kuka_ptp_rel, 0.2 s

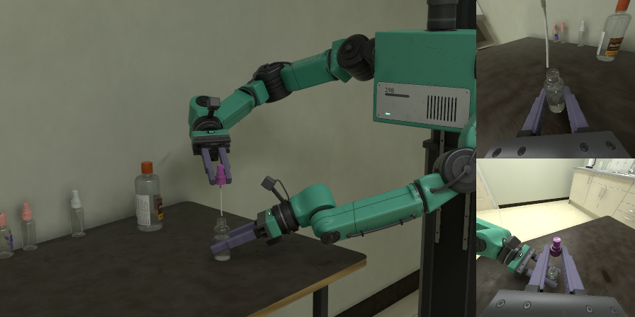R joints 29 73 -47 86 -36 46 -87, 526 -224 176, 48 75 -46, 84 -54 0, 22. L joints 31 -8 -49 47 -128 9 -35, 536 -226 31, 62 -68 -39, -73 -68 0, 32. Torso joints 671. Camera 1397 722 523, -68 -70 -23, -71 70 -2

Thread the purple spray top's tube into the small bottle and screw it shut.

R: PTP_REL {A1 -1.72, A2 0.61, A3 0.50, A4 0.21, A5 1.38, A6 -0.20, A7 -1.77}
R: GRIP(14.2)
L: PTP_REL {A1 -0.02, A2 -0.02, A3 0.04, A4 0.01, A5 -0.06, A6 0.01, A7 0.00}
L: GRIP(24.4)
